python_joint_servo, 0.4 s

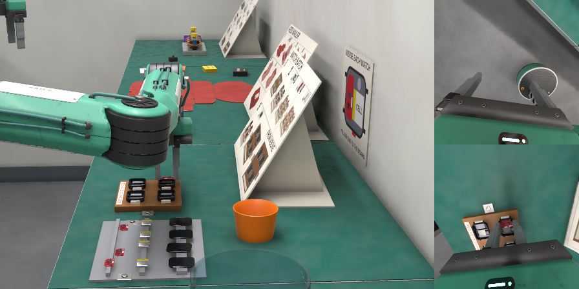R joints 81 39 -84 102 83 -91 -3, 581 -168 39, 0 0 -100, 91 -41 0, 27. L joints 7 100 10 107 105 -103 19, 429 545 241, 0 0 -100, 0 -100 0, 110. Torso joints 527. Base. Camera 20 -1450 537, 45 84 -30, 88 -47 0
right.servo_j([1.419, 0.688, -1.469, 1.786, 1.452, -1.593, -0.058])
right.gripper.move(0.027)
left.servo_j([0.123, 1.741, 0.180, 1.871, 1.829, -1.804, 0.336])
left.gripper.move(0.110)
torso.move(0.527)
base.move(0.000, 0.000, 0.000)

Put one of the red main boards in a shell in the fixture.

right.servo_j([1.416, 0.687, -1.470, 1.786, 1.450, -1.593, -0.049])
right.gripper.move(0.042)
